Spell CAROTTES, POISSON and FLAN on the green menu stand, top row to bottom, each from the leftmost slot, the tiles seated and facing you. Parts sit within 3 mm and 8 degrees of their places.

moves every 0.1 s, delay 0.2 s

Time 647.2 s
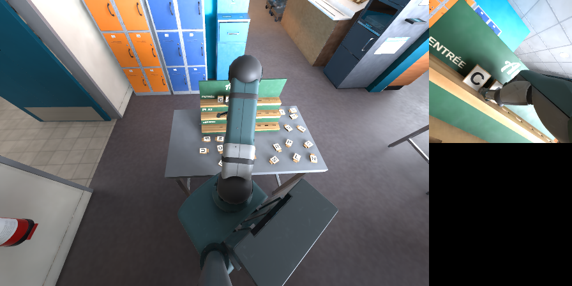C557 R529663442504575566512434574000t557542618i521542564m505552623e524559355 E462558

Rt502496500
R498500498t505493499m500499500
R500497490497500498500t506492498
R502495482494500497500t506491498
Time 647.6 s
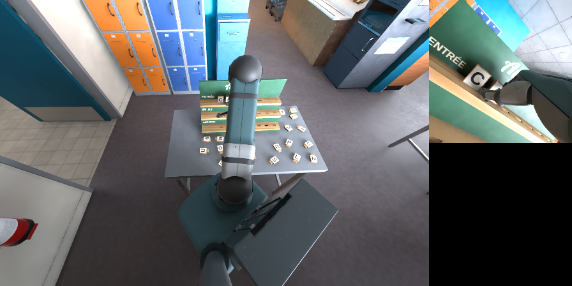C557 R529663442504575566512434574000t557541618i521542564m504551622e524559355 E462558

R505493479488499494500t503497499
R507492482482498491500t496507500m500501500
R509493487478496489500t493510501m500501501
R510494490477495489500t492508501
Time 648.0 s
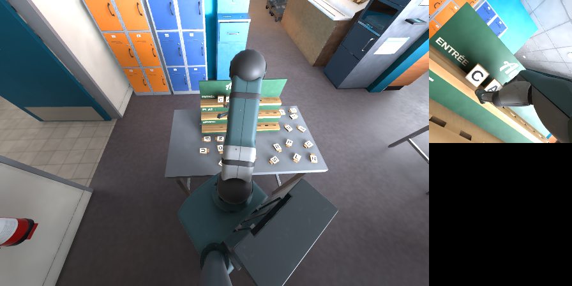C557 R531661434510584554506446584000t562536616i521542564m505551623e524550347 E462558

R510496492477494490500t495505501
R510497493476493490500t497503500
R511499493476492491500
R511500493476491492500
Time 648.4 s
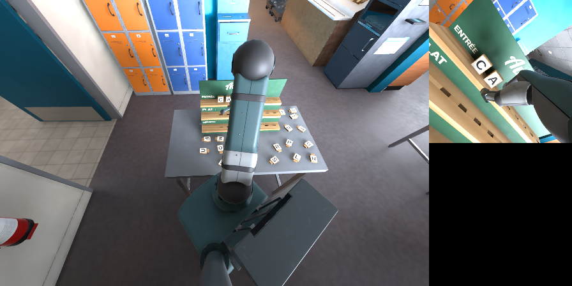C557 R535659429520595525492476597000t554544617i521542564m504552624e524543338 E462558

R511500492476490493500t499501500
R511501492476489494500
R511503490476488495500
R512504489475487496500
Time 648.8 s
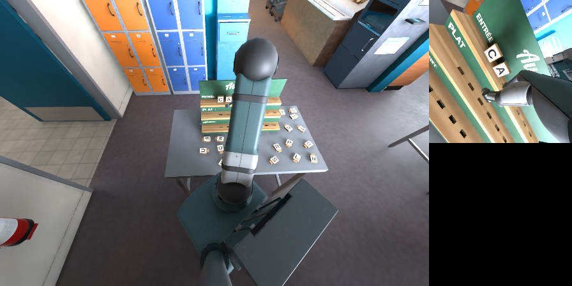C557 R540660425529596496477511597000t553546617i521542564m504552624e525543338 E462558

R512505487475486498500
R512505487476486499500
R512506486477487501500
R511508486479488502500t500501499
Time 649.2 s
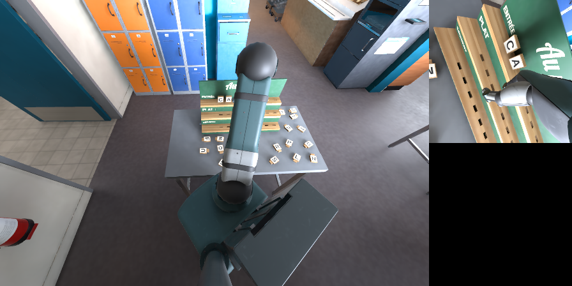C557 R545661418536588470460544581000t552546617i521542564m504552624e527548344 E462558

R508510489484491502500
R506510492489494502500
R503507495494497501500t500501499
hold
